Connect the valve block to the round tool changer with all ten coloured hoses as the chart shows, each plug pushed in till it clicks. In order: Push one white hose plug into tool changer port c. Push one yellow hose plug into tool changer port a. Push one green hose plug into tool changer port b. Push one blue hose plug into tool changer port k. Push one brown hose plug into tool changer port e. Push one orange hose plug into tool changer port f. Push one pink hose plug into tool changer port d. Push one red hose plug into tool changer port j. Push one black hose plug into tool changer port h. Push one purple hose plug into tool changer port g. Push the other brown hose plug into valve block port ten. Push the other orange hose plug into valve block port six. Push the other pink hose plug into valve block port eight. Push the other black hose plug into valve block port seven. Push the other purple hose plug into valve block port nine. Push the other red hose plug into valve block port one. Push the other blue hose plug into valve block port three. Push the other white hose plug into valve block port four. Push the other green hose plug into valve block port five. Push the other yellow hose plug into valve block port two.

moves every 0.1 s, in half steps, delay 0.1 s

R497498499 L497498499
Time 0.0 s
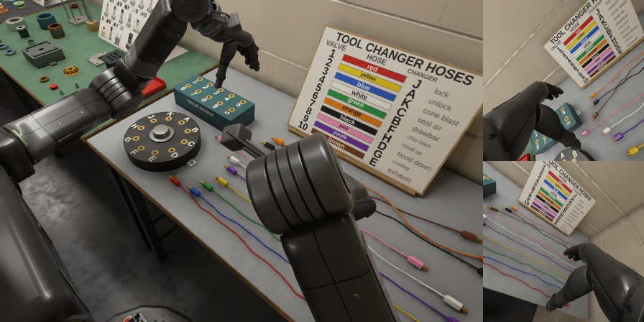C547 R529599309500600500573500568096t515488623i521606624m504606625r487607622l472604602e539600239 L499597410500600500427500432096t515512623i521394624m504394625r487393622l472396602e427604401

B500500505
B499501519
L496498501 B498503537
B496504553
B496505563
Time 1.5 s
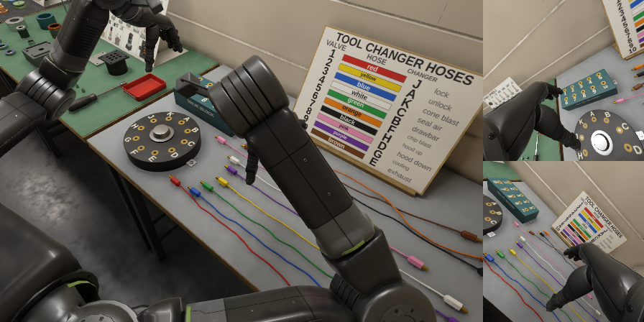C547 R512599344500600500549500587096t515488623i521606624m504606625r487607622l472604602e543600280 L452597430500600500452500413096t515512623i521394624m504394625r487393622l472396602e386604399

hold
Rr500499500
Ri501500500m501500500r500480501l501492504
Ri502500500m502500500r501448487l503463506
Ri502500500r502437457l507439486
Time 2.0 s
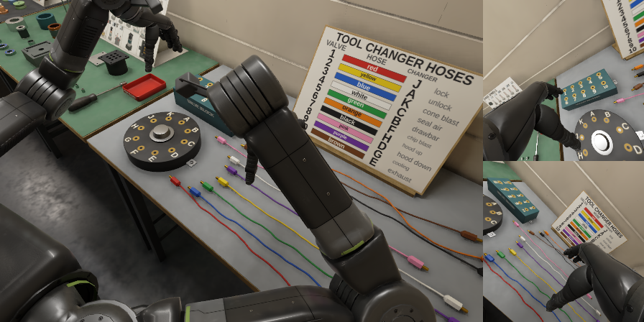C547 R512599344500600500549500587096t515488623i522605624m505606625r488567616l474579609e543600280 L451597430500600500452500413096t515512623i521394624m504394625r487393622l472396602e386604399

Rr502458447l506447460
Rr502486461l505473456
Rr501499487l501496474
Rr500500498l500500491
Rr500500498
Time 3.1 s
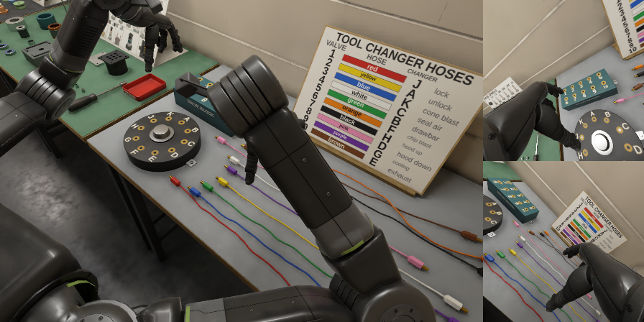C547 R512599344500600500549500587096t515488623i523606624m506606625r490540566l478539560e543600280 L451597430500600500452500413096t515512623i523394624m506394625r489459584l478457590e386604399

Ll501504474
Ll500500491
Rt500503501i501494501m500497500 Lt500498501i501506501m500503500r500500497l500499495
Rt500508501i501489501m500492500 L496500501501502502500t500492501i501511501m500508500
Rt500512501i500486501m500488500 L495502504503506503500t500489501i500514501m500512500e486494503
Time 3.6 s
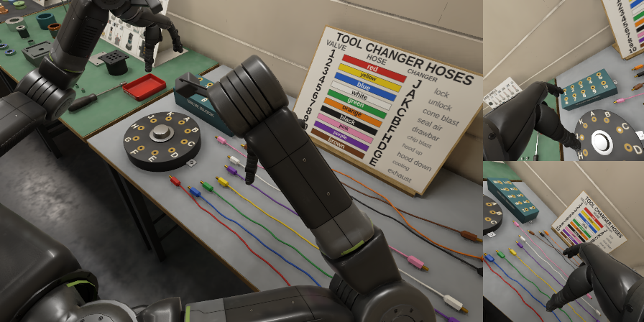C547 R512599344500600500549500587096t515489623i524602625m506605625r490540566l478539560e543600280 L451597430500600500451500413096t515511623i524398625m506396625r490460568l479461561e386604399

Rt500512500i500488500m500488500 L493506509507512506500t500488501i500512500m500512500l500500499e473490507
Rt500511500i500489500m500488500 L491508514507516508500t500488500i500511500m500512500e462484509
Rt500512500i500489500m500488500 L487514520511522511500t500488500i500511500m500512500e462486509
Rt500514500i500488500m501488500 L484516524514526514500t500488500i500512500m500512500e468494506
Rt500512500i500488500m501488500 L484518526515528516500t500488500i500512500m500512500e474504504
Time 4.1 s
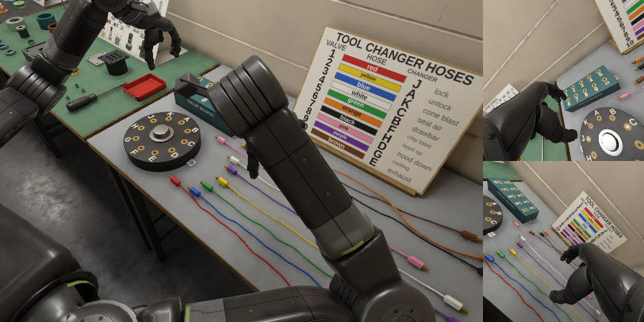C547 R512599344500600500549500587056t515511624i524580626m506583625r490540566l478539560e543600280 L449600435492599509438502421057t515490624i524420626m506417625r490460567l479461560e378602401

Rt500511500i500488500m500488500 L484518526515528516500t500489500i500512500m500512500
Rt500510500i500494500m500488500 L485520527515528516500t500490500i500506500m500512500
Rt500509500i500494500m500495500 L486518525514528514500t500491500i500505500m500505500
Rt500503500m500495500 L487516522512526513500t500497500m500504500
Rt500503500m500497500 L488512518511522511500t500496500
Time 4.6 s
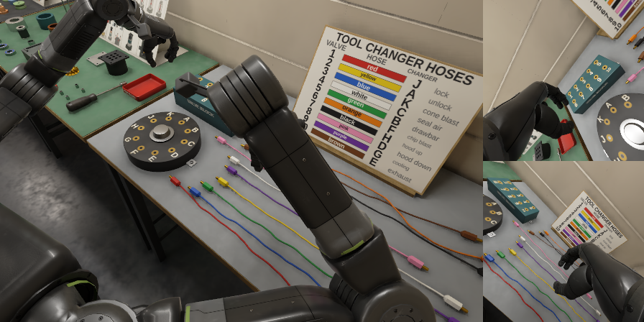C547 R512599344500600500549500587029t515525624i524568626m507570625r490540566l478539560e543600280 L446604441483596522423501436030t515476625i524432626m506430625r490460567l479461560e373603402

Ri500498499 L492508512507514508500t500497499i500503499m500503499r500500499
Rt500508499i499496499m500496499r500500498l501501498 L494504507506508504500t500498500i500500499m500501500
Rt500501500i500499500m500499500r500501500l500501500 L494502502503504501500i500499500
Ri500501500r500500501
Rt500498500r500500501l500500501 L497498499
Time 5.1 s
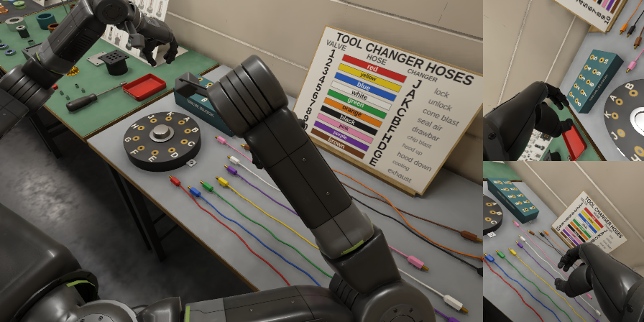C547 R512599344500600500549500587021t515529624i523564625m506565625r490540565l479539559e543600280 L445606444481594528417500444026t515474624i524433625m506433625r490460566l479461560e371604402

Rt500499500i500502500m500501500
hold
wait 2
R497496497 L497494497
hold
hold
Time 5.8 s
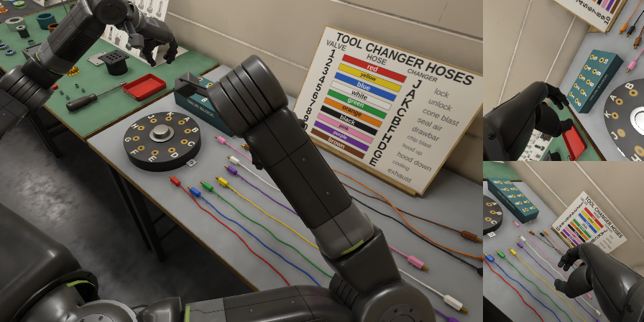C547 R512599344500600500549500587024t515527624i524566625m506566625r490540566l479539560e543600280 L445606444481594528417500444027t515474625i524432625m506433625r490460566l479461560e371604402

hold
R494504507e499498503
R492512518500502500500e499492503
R486524536500504500500e499488507
R482538552500506500500e497484514
R478550569500508500500e495482526
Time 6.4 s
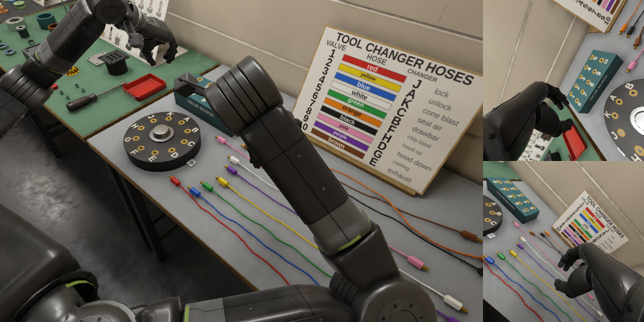C547 R510602349500600499550501587024t515527624i524566625m506566625r490540566l479539560e542598282 L445606444481594528417500444027t515474625i524432625m506433625r490460566l479461560e371604402

R475560579500510500500e493480535
R471564585502510499500e487492553 L497498499
R472566587502510499500
R472566587502510499500
R472566587502510499500
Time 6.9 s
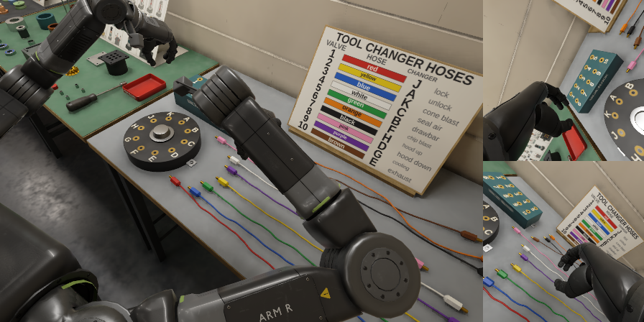C547 R504618369500600499557501582024t515527624i524566625m506566625r490540566l479539560e539598295 L445606444481594528417500444027t515474625i524432625m506433625r490460566l479461560e371604402

R470566587502510499500
R470566587502510499500
R472566587502512499500
R473566584502510499500
R479566566502508499500e464526549
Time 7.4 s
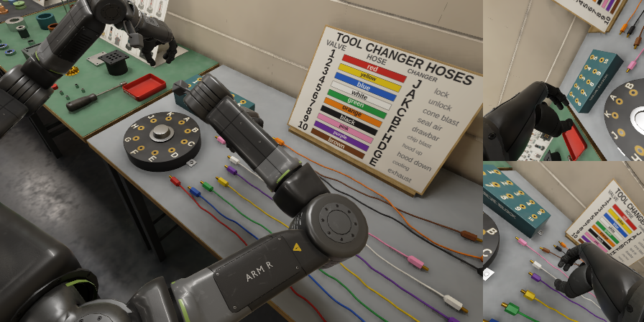C547 R498634391500600499564501577024t515527624i524566625m506566625r490540566l479539560e529605313 L445606444481594528417500444027t515474625i524432625m506433625r490460566l479461560e371604402

R485562545502506499500
R494550522
R496534506
R499514498
hold
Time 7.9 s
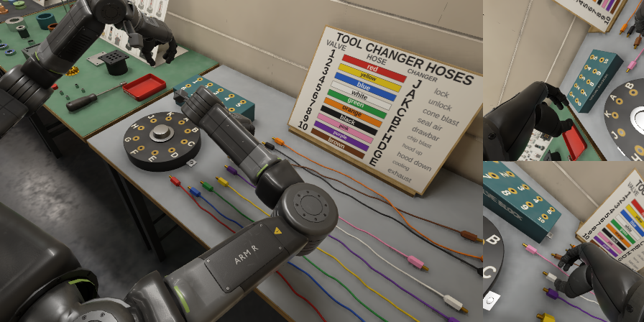C547 R496647399500600500566500575024t515527624i524566625m506566625r490540566l479539560e526610317 L444606444481594528417500444027t515474625i524432625m506433625r490460566l479461560e371604402

hold
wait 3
R502498499
hold
hold
hold
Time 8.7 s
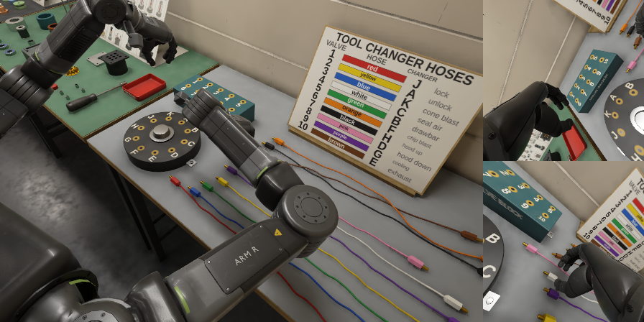C547 R496647399500600500566500575024t515527624i524566625m506566625r490540566l479539560e526610317 L444606444481594528417500444027t515474625i524432625m506433625r490460566l479461560e371604402

R501508497
R501518497
R503534497
R503542497501502502500
R501544497
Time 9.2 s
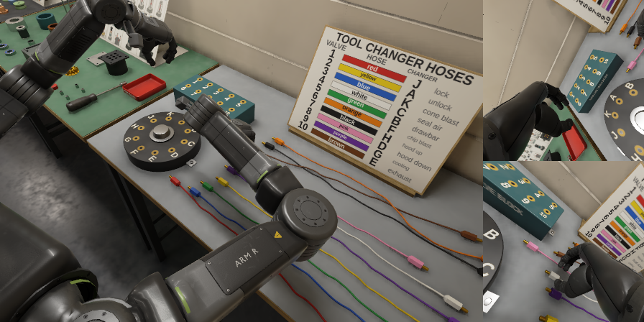C547 R496654399500600500567501574024t515527624i524566625m506566625r490540566l479539560e526613316 L444606444481594528417500444027t515474625i524432625m506433625r490460566l479461560e371604402

R501532497
R499524498
R499518498
hold
R499506498
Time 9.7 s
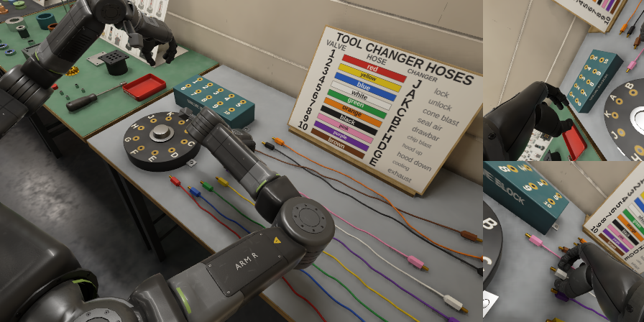C547 R496659399499600500567500574024t515527624i524566625m506566625r490540566l479539560e526616315 L444606444481594528417500444027t515474625i524432625m506433625r490460566l479461560e371604402

hold
hold
Rt500505500i500496500m500495500
hold
Ri500496500
Rt501506500i500496500m500495500
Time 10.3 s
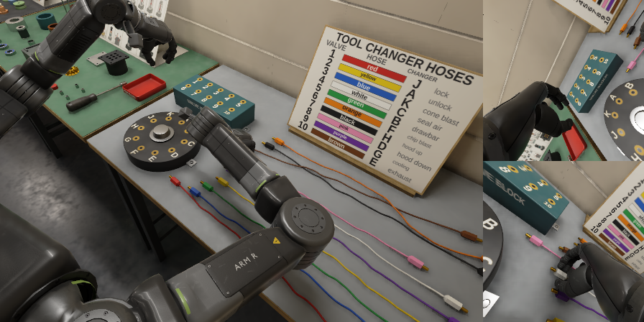C547 R496659399499600500567501574019t514528625i524562625m506561625r490540566l479539560e525616315 L444606444481594528417500444027t515474625i524432625m506433625r490460566l479461560e371604402

Ri500496500m500495500
Rt501507500i500496500m500495500
Rt501503499i500496500m500500499
Ri500495500m500501500
Rt501509498i500499499m500497499
